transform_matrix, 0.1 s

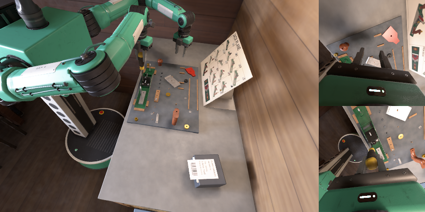R 416 179 228, 0 0 -100, 99 -13 0, 28. L 585 424 144, 1 0 -100, 94 -35 1, 47. Base. Camera 694 -435 716, -15 57 -81, 95 31 4
right matrix: 0.126 0.992 -0.001 0.416 0.992 -0.126 -0.003 0.179 -0.003 0.000 -1.000 0.228; gripper: 0.028
left matrix: 0.353 0.935 0.008 0.585 0.935 -0.353 0.002 0.424 0.005 0.007 -1.000 0.144; gripper: 0.047
base: 0.000 0.000 0.000

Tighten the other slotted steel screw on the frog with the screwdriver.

right matrix: 0.126 0.992 -0.001 0.416 0.992 -0.126 -0.003 0.179 -0.003 0.000 -1.000 0.226; gripper: 0.000
